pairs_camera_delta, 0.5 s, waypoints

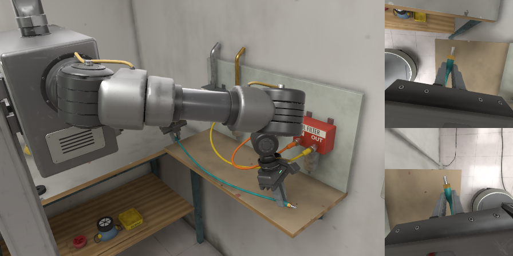R 276 224 976, 33 90 29, -62 44 -65, 14. L -73 45 1402, 10 70 71, 87 -40 27, 14. Camera 720, -7 -89 -44

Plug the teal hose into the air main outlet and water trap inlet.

R: position x=-24 y=-92 z=-4 rotation rx=+0.4 ry=-21.5 rz=-11.6 grip=-14 | L: position x=+6 y=-77 z=-39 rotation rx=+3.0 ry=+24.0 rz=+7.7 grip=-14
